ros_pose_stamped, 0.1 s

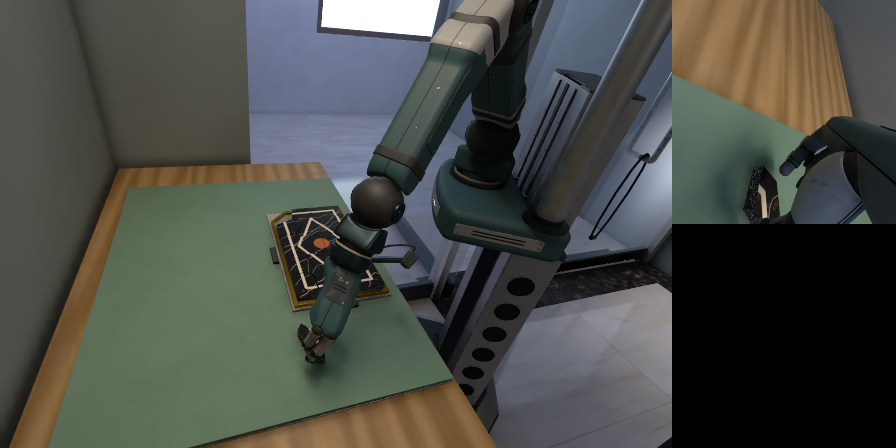R 323 510 48, 24 -13 -96, 10 99 -11, 32, tips 15 14 124, 15 79 125, 6 44 74. Base. Camera 261 866 515, 13 -82 -56, -97 -23 11
pose: {position: {x: 0.3229, y: 0.5100, z: 0.0484}, orientation: {x: 0.043, y: 0.990, z: -0.061, w: 0.123}}
gripper: {position: 0.0322}
thumb: {thumb_x: 0.0153, thumb_y: 0.0141, thumb_z: 0.1238}
index: {index_x: 0.0152, index_y: 0.0791, index_z: 0.1250}
middle: {middle_x: 0.0064, middle_y: 0.0435, middle_z: 0.0739}
base: {forward: 0.0000, left: 0.0000, turn_left: 0.000}

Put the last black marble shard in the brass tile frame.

pose: {position: {x: 0.3274, y: 0.5073, z: 0.0559}, orientation: {x: 0.135, y: 0.987, z: -0.037, w: 0.073}}
gripper: {position: 0.0291}
thumb: {thumb_x: 0.0153, thumb_y: 0.0141, thumb_z: 0.1248}
index: {index_x: 0.0152, index_y: 0.0791, index_z: 0.1260}
middle: {middle_x: 0.0064, middle_y: 0.0435, middle_z: 0.0749}
